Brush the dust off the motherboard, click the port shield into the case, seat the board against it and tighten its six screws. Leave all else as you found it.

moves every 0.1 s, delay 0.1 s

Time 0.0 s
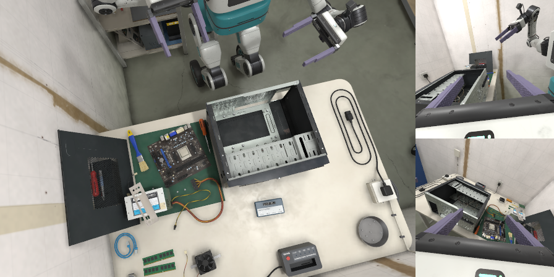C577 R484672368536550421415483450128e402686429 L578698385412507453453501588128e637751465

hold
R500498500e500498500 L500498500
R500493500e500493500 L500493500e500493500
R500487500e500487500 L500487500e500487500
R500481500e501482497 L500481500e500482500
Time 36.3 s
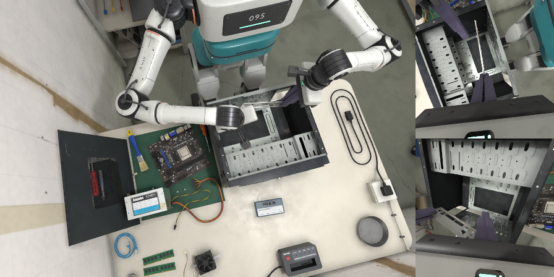C577 R534721322526593526409533476000e445676320 L568706337480598502489495599002e642673368

R517545516503499500500 L506516519512492498500e508490506
R516545516503499500500 L503527515510494499500e509493508
R515544516503499501500e514519503 L501538511508497500500e508502509
R514542516503499501500 L499546508507499502500e504515509
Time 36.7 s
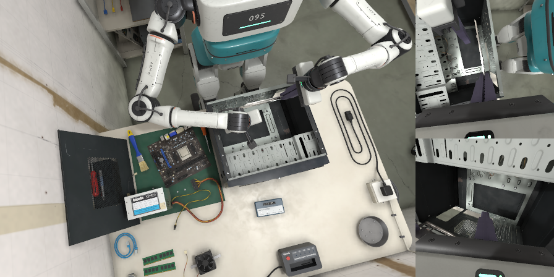C577 R542744331524592532408532476000e452686322 L570718346481597518477478595002e646670371

R511537515503499500500 L499550506506500502500
R507532516504499500500 L498550506506500502500
R505528516504499500500 L498547507508500502500
R504526515503499501500 L498543507510500503500
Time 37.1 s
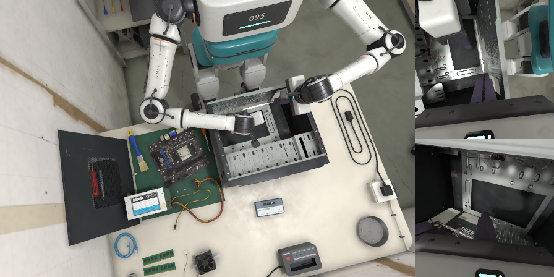C577 R545757337523590537409533476000e456693324 L570737348479594528477468592002e645681373

R502518509 L498540507511500503500
R501508504501500500500 L498538508512500503500
R500502501 L498536508513500503500
L498534508512500503500
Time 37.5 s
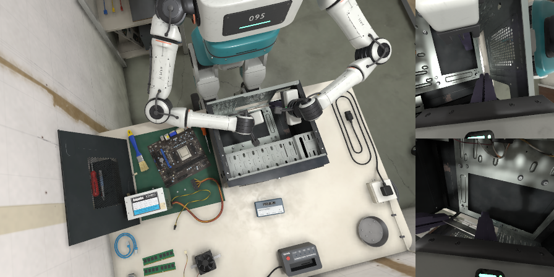C577 R546764340522589540409533476000e457696325 L569757352474584547480448583002e639690373

R500500500 L499523505508500502500
L500511502503500501500
hold
hold
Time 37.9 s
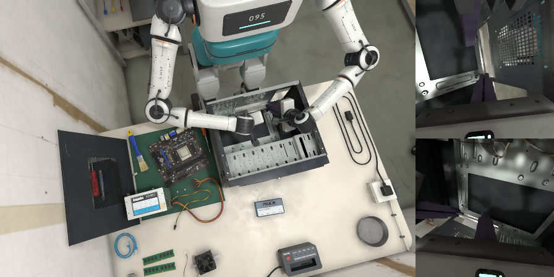C577 R546764340522589539409533477000e457696325 L568763354472580553481441578002e636694373

hold
hold
hold
R499500502 L499500502
R499500505 L498501504
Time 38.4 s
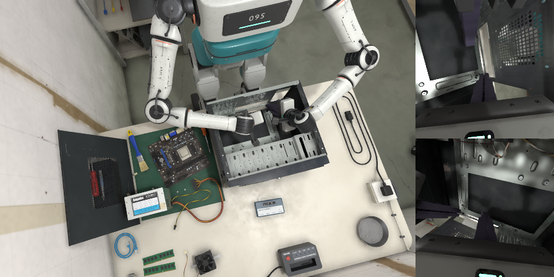C577 R546764341522589539409533477000e457696326 L568763354472580553481441579002e636694373

R499501506 L499502505
R499501505 L499501504
R498501504 L499501503
R498501505 L499501502501500500500
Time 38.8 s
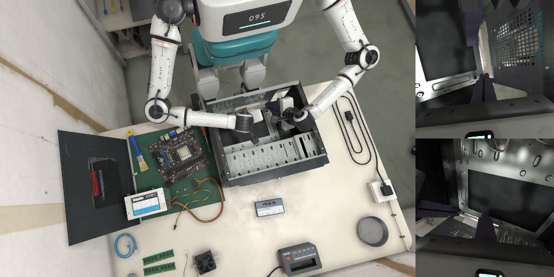C577 R545764343522589539409533477000e456696326 L568764355472580553481442579002e637694373

hold
L499501502
R500500500
L499501502
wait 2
L499501502500500501510
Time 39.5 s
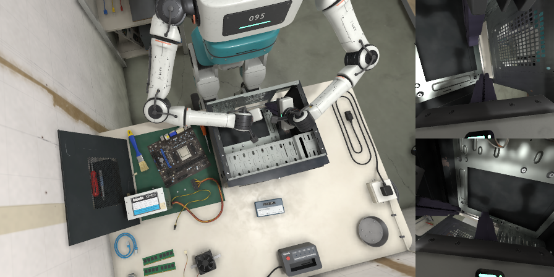C577 R545764344522589539409533477000e456697326 L568764355472580553481441578002e637694373

hold
L500500501501500500500
hold
L501497498
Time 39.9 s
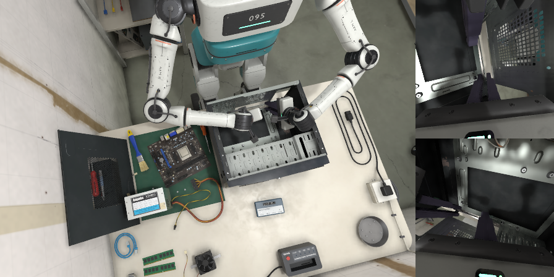C577 R545764344522589539409533477000e456697326 L568764356472580553481441578012e637694373

L503491495
L504487491
L505486490
L503480491497500499500
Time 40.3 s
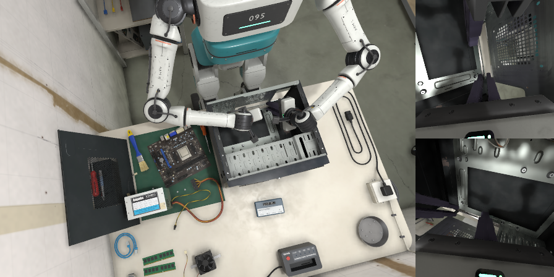C577 R545764344522589539409533477000e456697326 L569760353472580554481441578012e637692372

L502469494492500498500
R499500503500499500500 L500459495488500497500
R499500506501499501500 L499454496485500496500
R498501509502499501500 L498451496484500496500
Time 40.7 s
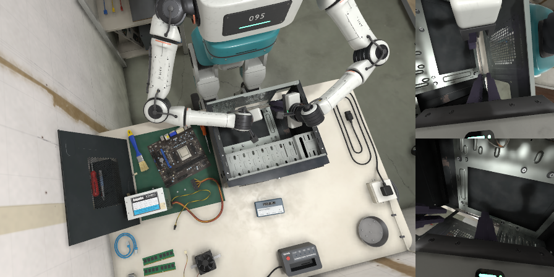C577 R545764345521589540409533476000e456697326 L569743350476589539478456587012e643683373

R498502510502499500500 L498450496484500496500
R497502509 L497452496485499496500
R498501507501500500500 L497457494486497497500
R498500506 L498468490489494498488
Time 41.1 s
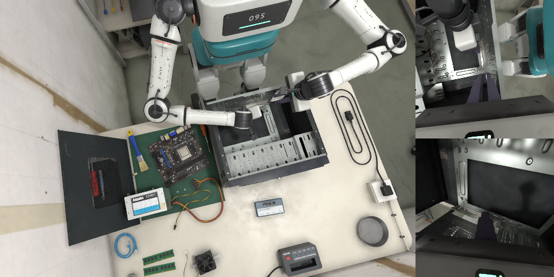C577 R544765349521588542409533476000e455698327 L569724348481596518475478594012e646672372

R499500505 L498481486492490498500
R499501504 L498492483494486499500
L498498480495484501500
L499501479495483501500
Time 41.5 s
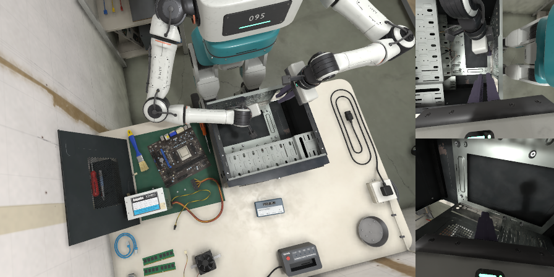C577 R544765350521588542409533476000e455698327 L568716342481598503459490590000e646669371

L499501480495483501500
L498501480495483501500
L498501479495483501500e499497498
L499501479495483501500
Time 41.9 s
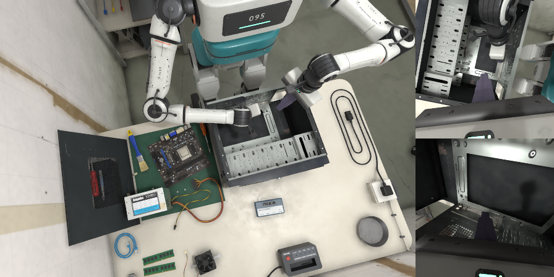C577 R544765350521588542409533476000e455698327 L567717333481598491436495577000e646669370

L500500480495482501500
L500501480496482501500
L500501480496483500500
L499501480495483500500
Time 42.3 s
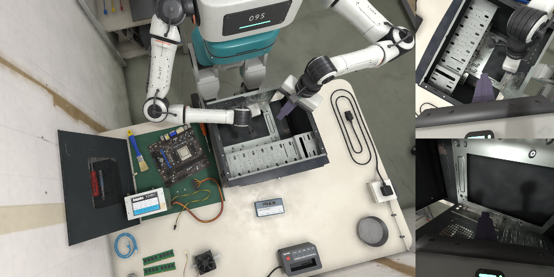C577 R544765350521588542409533476000e455698327 L567717323484597479418499557000e644669368

L500500480495483501500
L500500480495483501500
L500501480495483501500
L500501480495482500500
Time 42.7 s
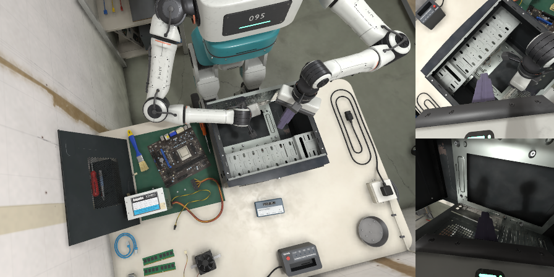C577 R544765350521588542409533476000e455698327 L567718315490595469406501534000e641669365

L500500480495482500500
L500500481495483501500
L501500481495483501500
L501500481495483501500
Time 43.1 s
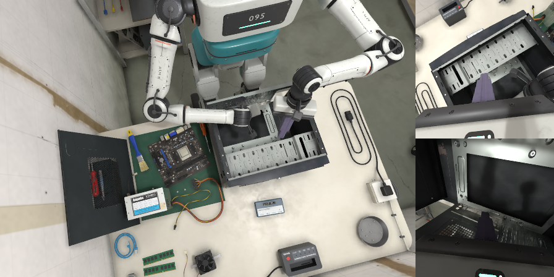C577 R544765350521588542409533476000e455698327 L567718306498592461400502508000e635670361

L500500481495483500500
L501503480496484500500
L502506478496486501500
L505515475497489501500
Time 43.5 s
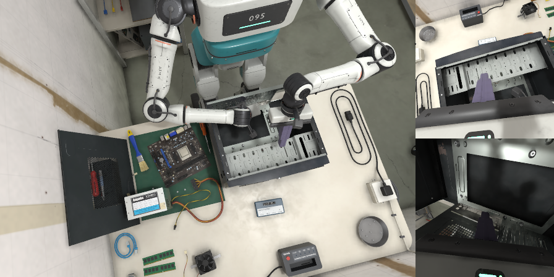C577 R543765350521588542409533476000e455698327 L568719297508589456402501482000e629672357

L507525470498494500500
L506526473
L504520484
L502512492
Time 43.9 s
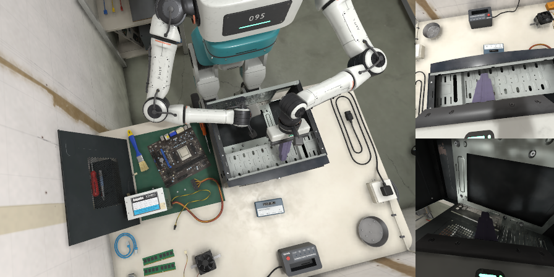C577 R543765350521588542409533476000e455698327 L570729286512589455403500474000e626676356

L501509496
L500507498
hold
L500507499
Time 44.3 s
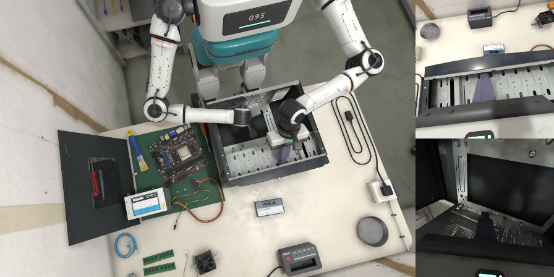C577 R544765350521588542409533476000e455698327 L571730284512588454403500475000e626676356

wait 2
R499498502501500501500
R499496502500500502500
R499495502
R499495502501499501500
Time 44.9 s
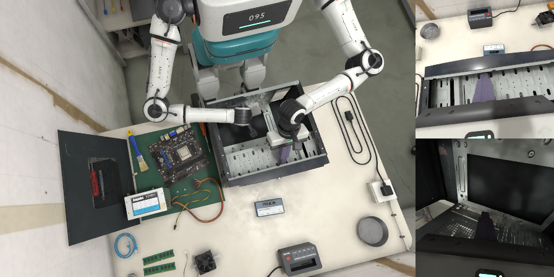C577 R543764350520589541408531476000e455697327 L571730284512588454403500475000e625676356

R500495502
R500496502
R500496502
R499498502
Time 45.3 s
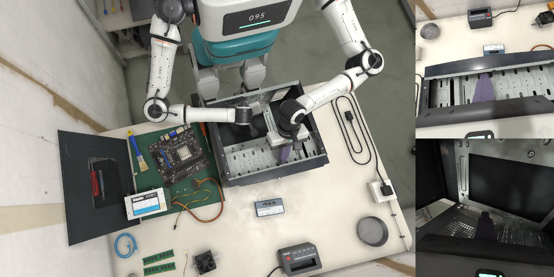C577 R543762350519589541408531476000e455697326 L571730284512588454403500475000e625676356

R500498502
R500498502
hold
hold
hold
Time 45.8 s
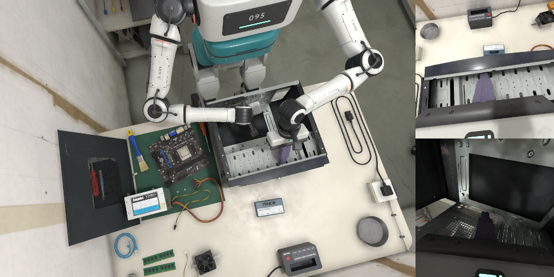C577 R543762350519589541408531476000e456696326 L571730284512588454403500475000e625676356

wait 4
R501502501501500501500
R503506501
R505509500500499502500
R507509500500499503500
R512505501499500506500
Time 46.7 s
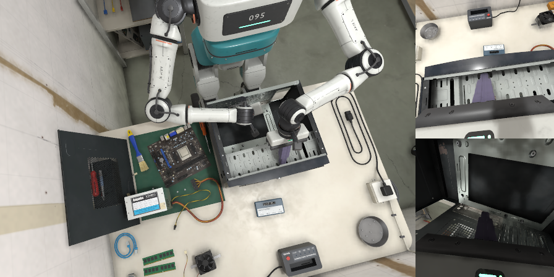C577 R545765351516589542407528475000e460698326 L571730284512588454403500475000e625676356

R515501503498500508500
R512500504498500507500
R507501504498500505500
R502500505 L501507498
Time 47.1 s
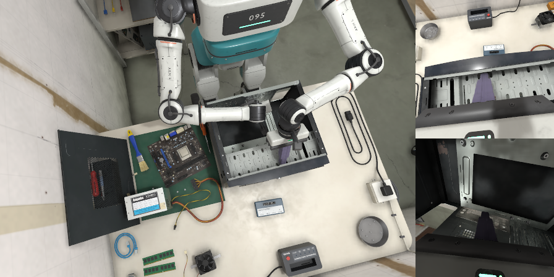C577 R550765352508592539405519475000e471697325 L571730284512588454403500475000e625676356

R499500507 L501507497
R499501509 L501507495
R498501511 L502508495
R497501513 L502508495
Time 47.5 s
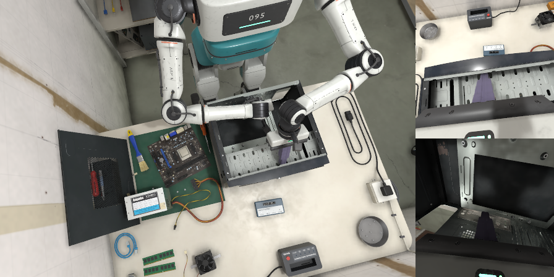C577 R550765352507593537405517475000e471697325 L571731283512588455403500475000e625676356

R497501515 L502508495
R497501516 L504508495
hold
L505508495
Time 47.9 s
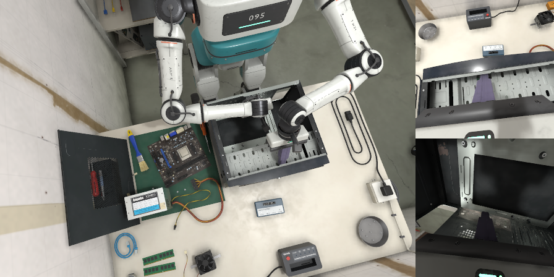C577 R550765353508593535405517475000e470697325 L570731283511589455403499475000e625676355

hold
hold
R498502512 L504508497
R499502508 L504507499
R500501504 L503507501
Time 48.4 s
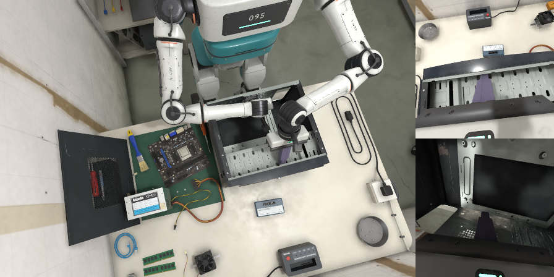C577 R550765353507593536405517475000e470697325 L571731283511588455403499475000e625676356

R500499498504499500500 L501507502
R492494487503500496500 L500507503
R484490477501501493500
R486491481501500493500
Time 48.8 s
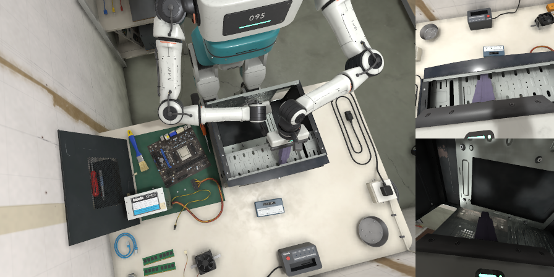C577 R546762346513591539406524475000e464696324 L571730283512588453403500475000e625676356

R493495490
hold
R499500499
hold
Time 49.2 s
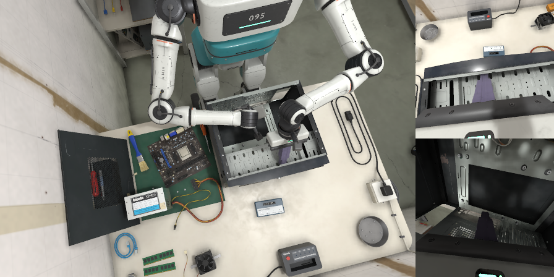C577 R545761345514591539407526475000e460695324 L571730283512588453403499475000e625676356

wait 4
R498497496499501499500 L501492514502502500500
R497493494497501499500 L503479525502505500500
R496490493496501499500 L511474525501510500500
R496488492496501500500 L519481524501514500500
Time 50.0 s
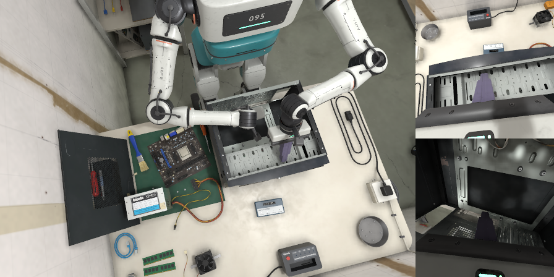C577 R544759344516592537407526475000e458693324 L572725290509588454402500480000e632674359

R496477483492502502500 L524485523501516500500
R496464474488502505500 L524485524502517500500
R495457470486502506500 L524485524502518499500
R493456472486502506500 L524485524501517500500e531486535
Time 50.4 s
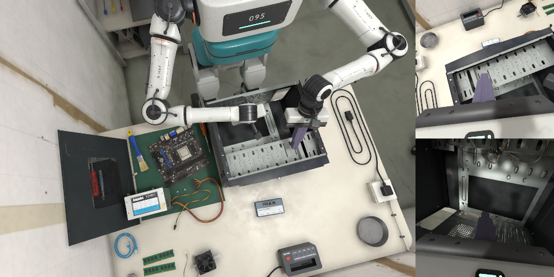C577 R542747335513597523405519475000e459683319 L582718300498589454400500504000e647670373

R488456475485502505500 L524485524501517500500
R482455479485501504500 L524485524502517500500
R477455482485501503500 L523486524502517500500
R474458484486501502500 L523485523501517500500
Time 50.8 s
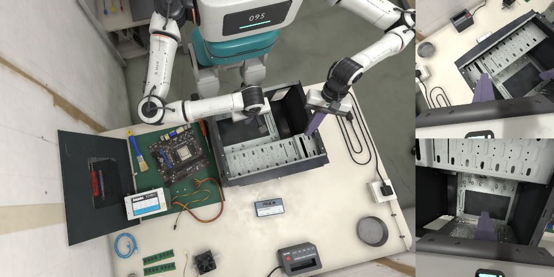C577 R536727324507600500404507474000e456670316 L592711311487590458405500530000e659665389

R468466484488500502500 L524486524501517499500
R462476484491499502500 L524486524502517499500
R456487485494498501500 L524486524502517500500
R452495484497498500500 L523486522501516500500
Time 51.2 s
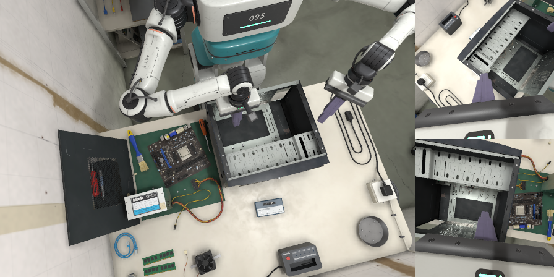C577 R521713317506598483404501473000e441663320 L603705322477590463416500554000e664661406

R450500485498498500500 L515491516501511499500
R449501485498497500500 L507496507501505499500
R449501484498497500500 L503499502
R450501484497498500500
